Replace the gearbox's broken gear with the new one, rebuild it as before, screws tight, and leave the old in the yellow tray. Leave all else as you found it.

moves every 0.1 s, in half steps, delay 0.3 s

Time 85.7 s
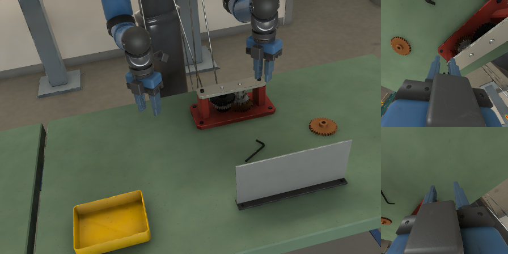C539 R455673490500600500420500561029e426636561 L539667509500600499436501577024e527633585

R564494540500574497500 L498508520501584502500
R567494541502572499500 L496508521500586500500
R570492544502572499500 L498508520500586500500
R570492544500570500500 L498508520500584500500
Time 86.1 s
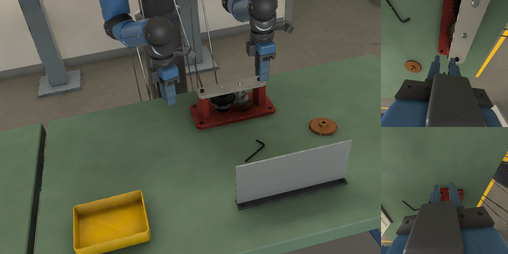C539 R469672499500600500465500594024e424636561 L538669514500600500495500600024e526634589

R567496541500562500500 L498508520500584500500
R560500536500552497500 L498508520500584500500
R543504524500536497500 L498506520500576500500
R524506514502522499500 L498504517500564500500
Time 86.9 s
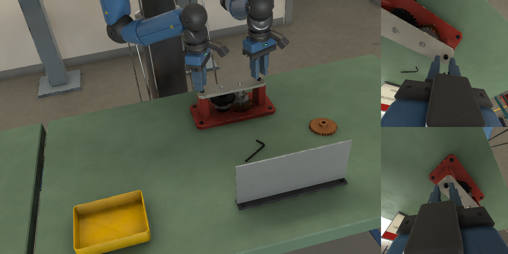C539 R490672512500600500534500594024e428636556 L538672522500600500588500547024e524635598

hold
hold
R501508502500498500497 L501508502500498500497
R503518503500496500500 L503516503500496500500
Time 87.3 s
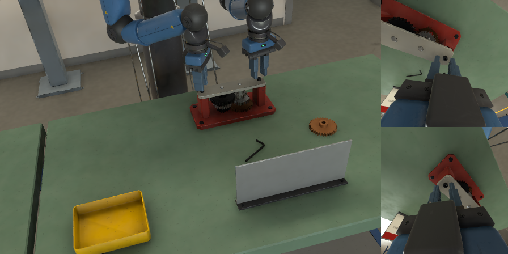C539 R491672512500600500534500594024e428636556 L537672522500600500591500541024e524635598

R503520503500496500500 L503518503500496500500
R501518502 L501516502
L500510500
R499504498
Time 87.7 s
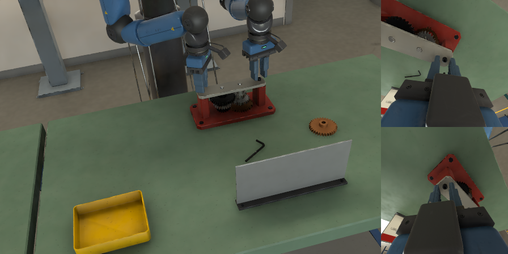C539 R491675512500600500532500595023e427636556 L538675523500600500590500543021e524635599

R499500498 L500500500
hold
R501498502500500500485 L500500500500500500485
hold
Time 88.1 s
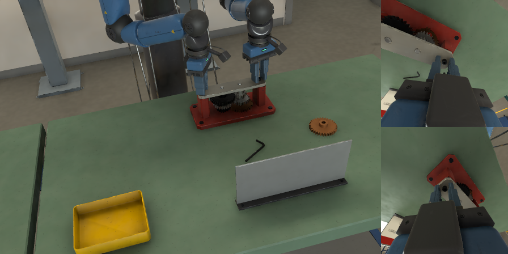C539 R491676512500600500532499595021e427636556 L538676523500600500590500543021e524635599

R500500500
hold
hold
hold
R499500498498492501500 L500498500500492500500
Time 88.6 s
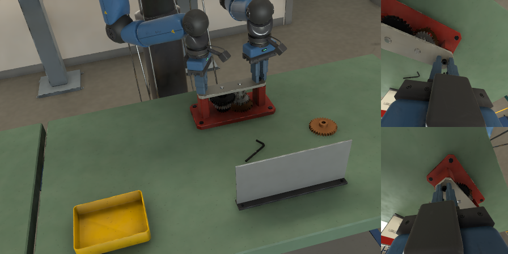C539 R491676512500600500532499595011e427636556 L538676523500600500590500543012e524635599

R500500500498456501500 L500498500500456500500
R500500500500416500500 L500498500500416500500
R500500500500396500500 L500498500500396500500
R499500498500392500500 L500498500500392500500
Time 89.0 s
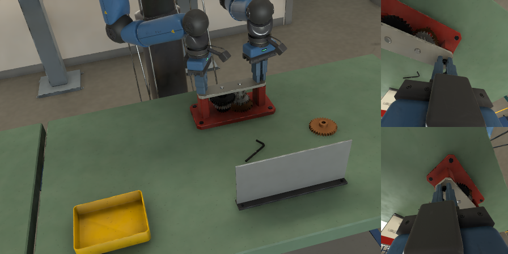C539 R491676512500600500526500597011e427636556 L538676523500600500587500549012e524635599

R499500498500392500500 L500498500500392500500
R499500498500392500500 L500498500500390500500
R499500498500392500500 L500498500500390500500
R499500498500390500500 L500498500500392500500
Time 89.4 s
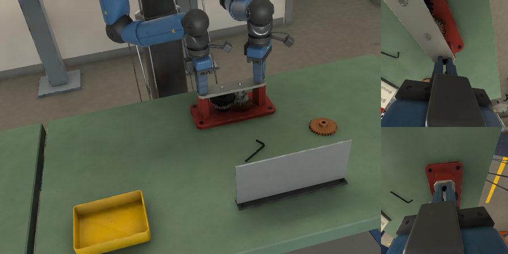C539 R491676512500600500450500587011e427636556 L538676523500600500527500596012e524635599

R499500498500390500500 L500498500500392500500
R499500498500392500500 L500498500500390500500
R499500498500392500500 L500498500500390500500
R499500498500392500500 L500498500500392500500
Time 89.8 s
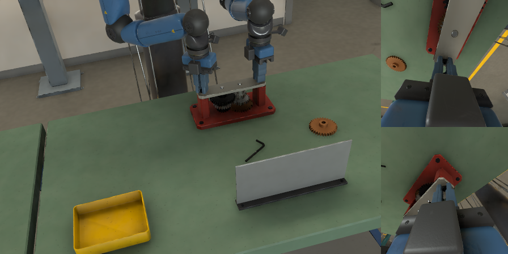C539 R491676512500600500402500522011e427636556 L538676523500600500448500585012e524635599

R500500497500392500500 L500498500500392500500
R500500497499390498500 L500498500502392499500
R502500499499390498500 L500498500502392499500
R502500499500392500500 L500498500500390500500
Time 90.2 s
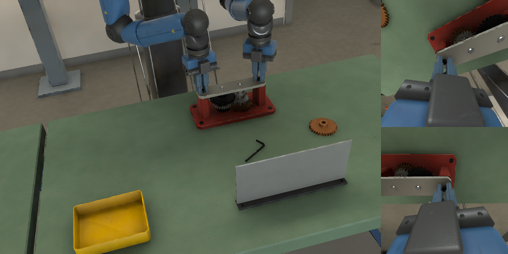C539 R491676512500600500418500443011e427636556 L538676523500600500402500519012e524635599

R502500499500392500500 L500498500500390500500
R502500499499390498500 L500498500500392500500
R502500499499390498500 L500498500500392500500
R502500499499392498500 L500498500500390500500
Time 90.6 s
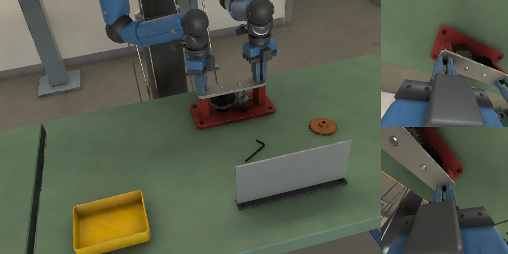C539 R491676512500600501487501401011e427636556 L538676523500600500420500440012e524635599

R500500500499392498500 L500498500499390498500
R500500500499390498500 L500498500499392498500
R500500500498390501500 L500498500500392500500
R500500500498392501500 L500498500500390500500
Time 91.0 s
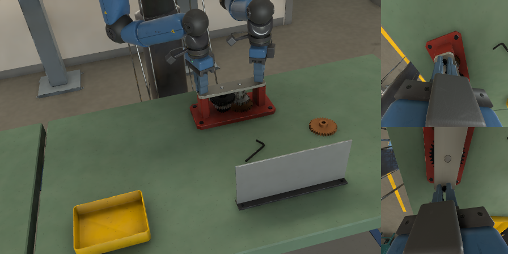C539 R491676512500600500564500423011e427636556 L538676523500600500491500400012e524635599

R500500500500392500500 L500498500500390500500
R500500500500392500500 L500498500500392500500
R500500500500390500500 L500498500500392500500
R500500500500398500510 L500498500500398500510
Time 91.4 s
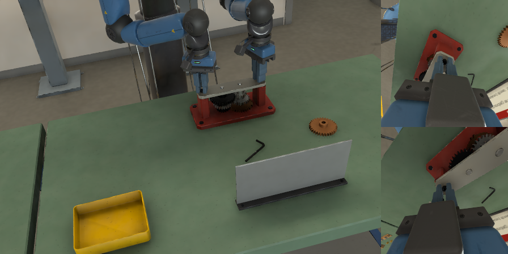C539 R491676512500600500600500496011e427636556 L538676523500600500567500426012e524635599

R500500500500438500500 L500498500500436500509
R500500500500478500500
hold
hold
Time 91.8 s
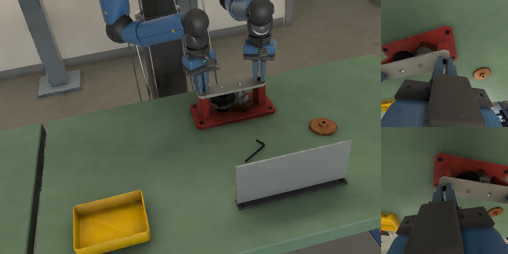C539 R491676512500600500575500566011e427636556 L538676523500600500600500493012e524635599

hold
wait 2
R500500500500516500500 L498500501500516500500
R500500500500536500500 L498500501500536500500
R500498500500566500500 L500500500500566500500
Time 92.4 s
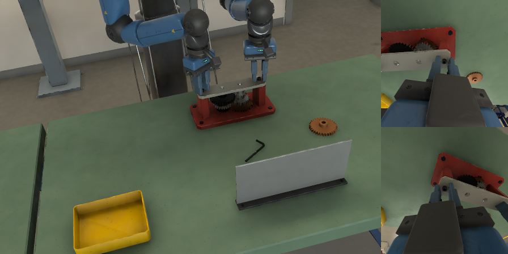C539 R491676512500600500572500569021e427636556 L538676523500600500600500496021e524635599

R498498501500592500500 L501500502500592500500
R500500500500604500500 L501500502500604500500
R500500500500608500500 L500500500500606500500
R500500500500608500500 L500500500500608500500
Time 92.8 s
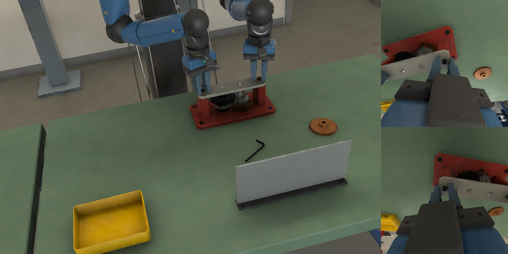C539 R491676512500600500593500537021e427636556 L538676523500600500591500459021e524635599

R498500501500606500500 L500500500500608500500
R500500500500608500500 L500500500500606500500
R500498500500608500500 L500498500500606500500
R500498500500606500500 L500498500500608500500
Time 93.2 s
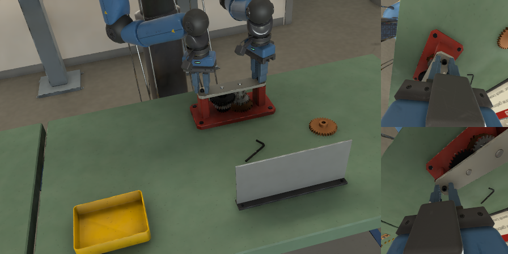C539 R491676512500600500591500458021e427636556 L538676523500600500533500406021e524635600

R500500500500606500500 L500500500500608500500
R500500500500608500500 L500500500500606500500
R501500502500608500500 L498500501500606500500
R501500502500606500500 L498500501500608500500
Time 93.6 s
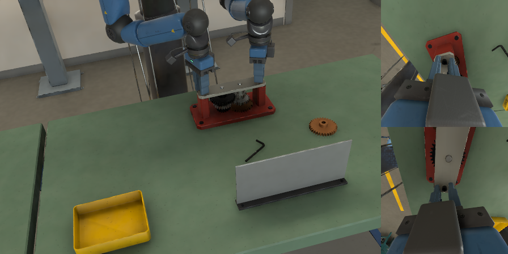C539 R491676512500600500532500405021e427636556 L538676523500600500454500411021e524636600

R500500500500606500500 L500500500502608499500
R500498500502608499500 L500498500502608499500
R500498500502608499500 L500498500500606500500
R498500501500608500500 L500500500500606500500
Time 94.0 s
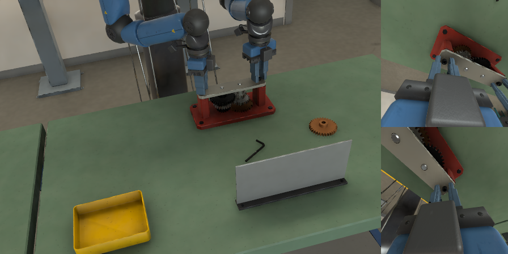C539 R491676512500600500453500412021e427636556 L538676523500600500404500473021e524636600

R498500501500606500500 L500500500500606500500
R500500500500606500500 L500500500500608500500
R500500500500608500500 L500500500500608500500
R500500500500608500500 L500500500500606500500
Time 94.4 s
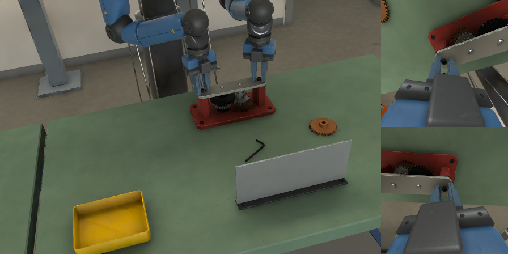C539 R491676512500600500403500475021e427636556 L538676523500600500414500551021e524636600

R500500500500606500500 L500498500500606500500
R500500500500606500500 L500498500500608500500
R500498500500608500500 L500500500500608500500
R500498500500608500500 L500500500500608500500
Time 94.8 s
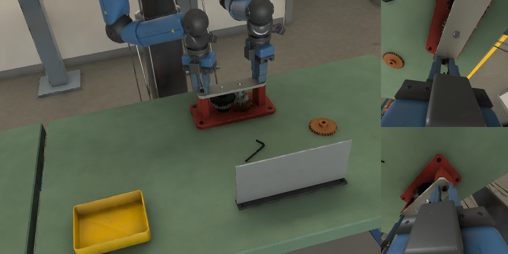C539 R491676512500600500415500553021e427636556 L538676523500600500478500598021e524636600

R500500500500608500500 L500500500500608500500
R500500500500606500500 L500500500500606500500
R500500500500600500500 L500500500500598500500
R500500500500562500500 L500498500500562500500
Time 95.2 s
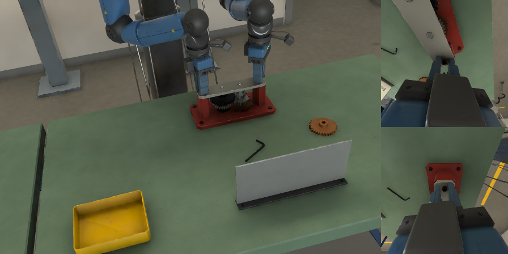C539 R491676512500600500481500598021e427636556 L538676523500600500557500582021e524635599

R500500500500522500500
hold
R500498500500500500485 L498500501500500500486
hold
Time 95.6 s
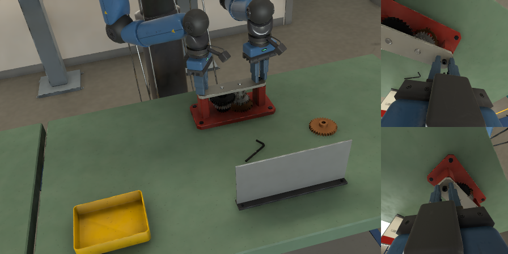C539 R491676512500600500538500593021e427636556 L538676523500600500593500538021e524635599

hold
R498500501 L500500500
hold
hold
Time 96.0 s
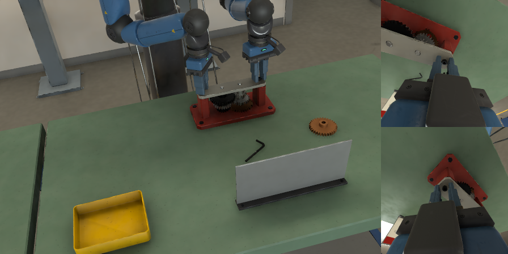C539 R491676512500600500538500592021e427636556 L538676523500600500593500538012e524635599

hold
hold
R500500500500492500500 L500500500500492500500
R500500500500456500500 L500500500500456500500
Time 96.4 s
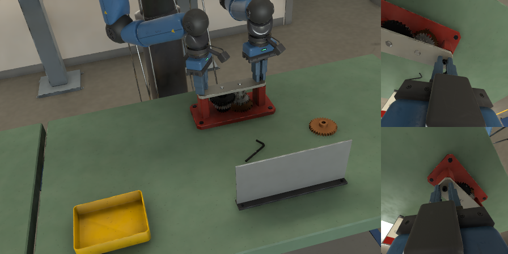C539 R491676512500600500538500592012e427636556 L538676523500600500593500538012e524635599

R500500500499418498500 L500500500500418500500
R500500500499400498500 L500500500500402500500
R500500500500398500500 L500500500499398498500
R500500500500398500500 L500500500499398498500
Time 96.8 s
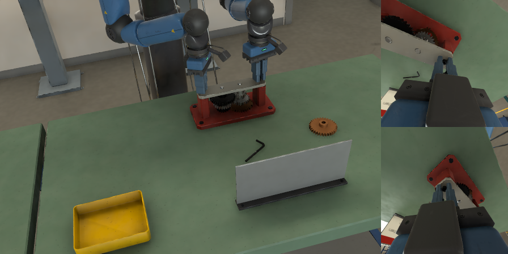C539 R491676512500600500516500599012e427636556 L538676523500600500581500558012e524635599

R500500500500398500500 L500500500500398500500
R500500500500398500500 L500500500500398500500
R500500500500398500500 L501500502500398500500
R500500500498398501500 L501500502500398500500
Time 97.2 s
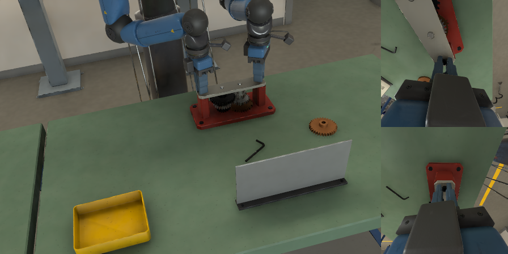C539 R491676512501600500442500582012e427636556 L538676523501600500518500598012e524635600

R500500500498396501500 L501500502500396500500
R500500500500396500500 L501500502500396500500
R500500500500398500500 L501500502500398500500
R500500500500398500500 L500500503500398500500
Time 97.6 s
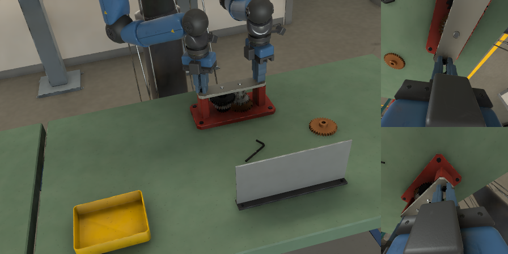C539 R491676512500600500402500517012e427636556 L538676523500600500444500583012e524635599

R500500500500398500500 L500500503500398500500
R500500500500398500500 L500500503500398500500
R500500500499398498500 L500500503500398500500
R500500500499398498500 L500500503500398500500
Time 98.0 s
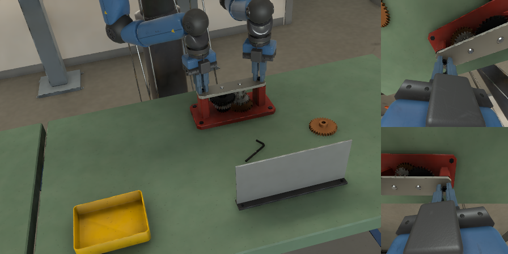C539 R491676512500600500418500443012e427636556 L538676523500600500402500519012e524635599

R500500500500398500500 L500500503500398500500
R500500500498398501500 L500500503500396500500
R500500500500398500500 L498500501500396500500
R500500500500396500500 L498500501500398500500
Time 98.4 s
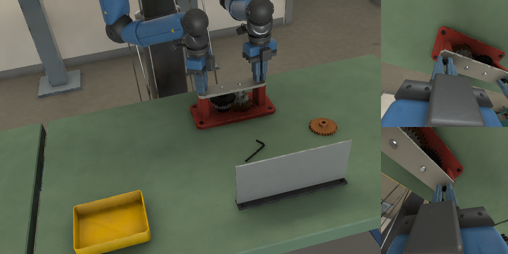C539 R491676512501600500482500402012e427636556 L538676523501600500417500444012e524635599

R500500500499396498500 L498500501500398500500
R500500500499398498500 L498500501498398501500
R500500500499398498500 L498500501498398501500
R500500500499398498500 L498500501500398500500
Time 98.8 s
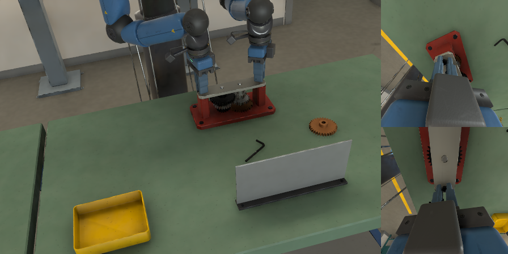C539 R491676512500600500557500418012e427636556 L538676523501600500481500402012e524635599

R500500500499398498500 L498500501500398500500
R500500500500398500500 L498500501500398500500
R500500500500398500500 L498500501498398501500
R500500500499398498500 L498500501498398501500
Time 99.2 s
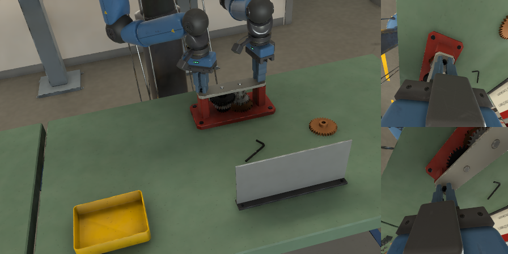C539 R491676512500600500598500481012e427636556 L538676523501600500555500417012e524635599

R500500500499404498510 L498500501500404500510
R500500500500440500509 L500500500500440500509
R500500500500480500500
hold
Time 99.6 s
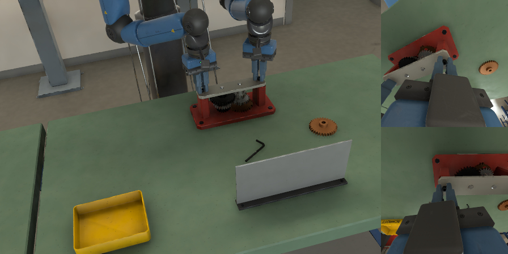C539 R491676512500600500584500555012e427636556 L538676523500600500598500479012e524636600

hold
R500500500500500500500 L500498500500500500500
hold
hold
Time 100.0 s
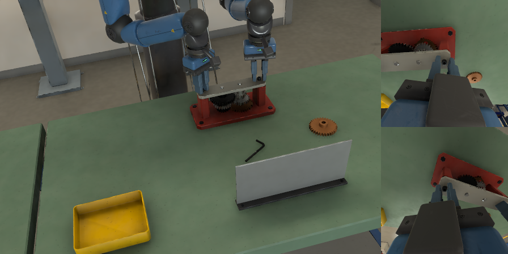C539 R491676512500600500573500569021e427636556 L538676523500600500600500496021e524636600

hold
R500500500500516500500 L499500498500516500500
R500500500500536500500 L499500498501536502500
R500498500500566500500 L499500498501566502500
R500498500500592500500 L500500500500592500500
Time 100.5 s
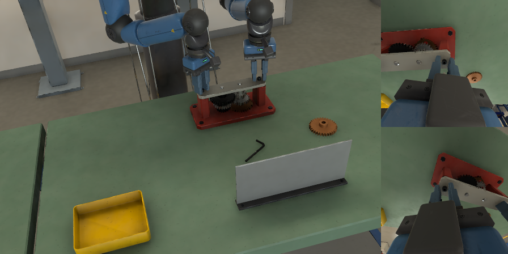C539 R491676512500600500576500565021e427636556 L538676523500600500600500492021e524635600

R500500500500604500500 L500500500500604500500
R500500500500608500500 L498500501500608500500
R500500500500608500500 L498500501500608500500
R500500500500606500500 L501500502500606500500
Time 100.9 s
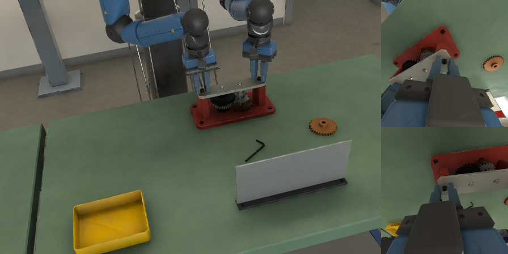C539 R491676512500600500600500508021e427636556 L538676523500600500576500435021e524635599

R500500500500606500500 L500498500500606500500
R500500500500608500500 L500498500500608500500
R500500500500608500500 L500500500500608500500
R500498500500606500500 L500500500500608500500
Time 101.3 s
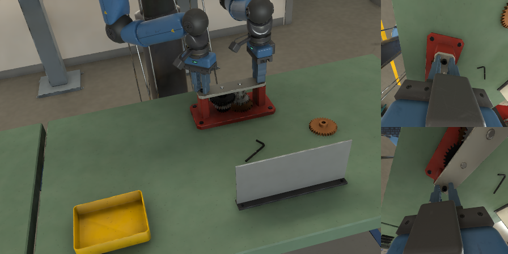C539 R491676512500600500574500433021e427636556 L538676523500600500504500400021e524635599

R500498500502606499500 L500500500500606500500
R500500500502608499500 L500500500500606500500
R500500500500608500500 L500500500500608500500
R500500500500608500500 L500500500500608500500
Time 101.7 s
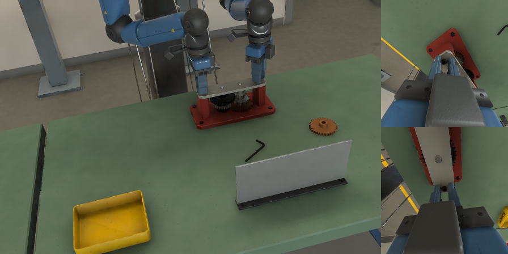C539 R491675512501600500502500400021e427636556 L538676523500600500430500429021e524635599

R500500500500606500500 L500500500500606500500
R498500501500606500500 L500498500500606500500
R501498502502608499500 L500498500502608499500
R500498500502608499500 L500500500502608499500
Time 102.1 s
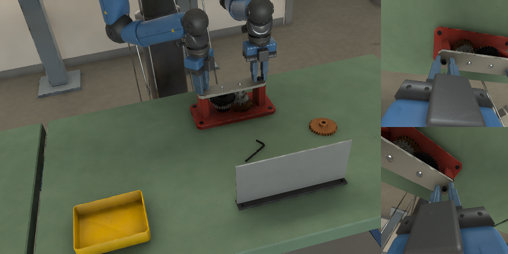C539 R491676512500600500428500430021e427636556 L538676523500600500400500503021e524635599

R500500500500608500500 L500500500500608500500
R500500500500606500500 L500500500500606500500
R500500500500606500500 L500500503500606500500
R500500500500608500500 L498500501500608500500
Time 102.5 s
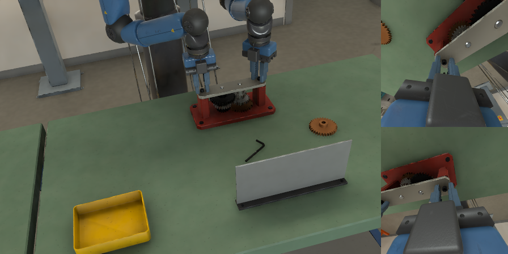C539 R491676512500600500400500505021e427636556 L538676523500600500434500575021e524635599

R500500500500608500500 L500498500500608500500
R500498500502606499500 L500498500500606500500
R498498501502606499500 L500500500500606500500
R498500501500608500500 L500500500500608500500
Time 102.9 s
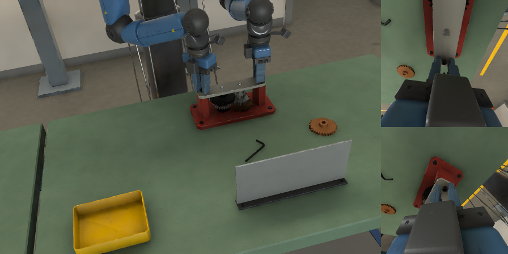C539 R491676512500600500435500576021e427636556 L538676523500600500509500600021e524635599

R500500500500608500500 L500500500500608500500
R500500500500600500500 L500500500500600500500
R500500500500562500500 L500500500500562500500
hold
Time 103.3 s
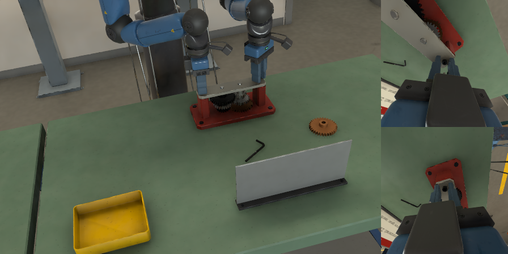C539 R491675512500600500511500599021e427636556 L538676523500600500579500561021e524635599

hold
R500500500500500500485 L500498500500500500486
hold
hold
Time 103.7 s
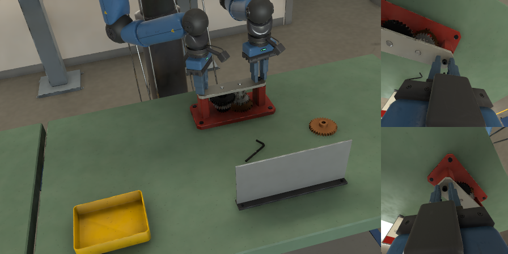C539 R491676512500600500538500592021e427636556 L538676523500600500593500537021e524635599

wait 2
R500498500
R500498500500492500500 L498500501500492500500
R500498500500456500500 L498500501500456500500
R500498500500418500500 L498500501500418500500
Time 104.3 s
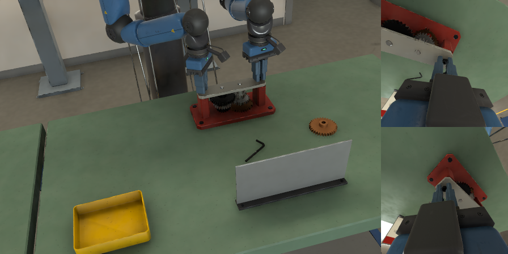C539 R491676512500600500538500592011e427636556 L538676523500600500593500538012e524635599

R500498500500402500500 L498500501500402500500
R500498500499398498500 L497500500500398500500
R500498500499398498500 L497500500500396500500
R500498500500398500500 L497500500498396501500
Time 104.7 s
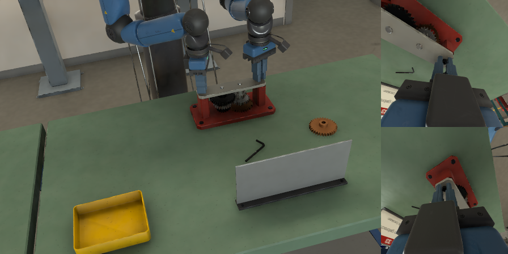C539 R491676512500600500497500600011e427636556 L538676523501600500569500572012e524635599

R500498500500398500500 L497500500498398501500
R500498500500398500500 L497500500500398500500
R500498500500398500500 L497500500500396500500
R500498500499398498500 L497500500498396501500
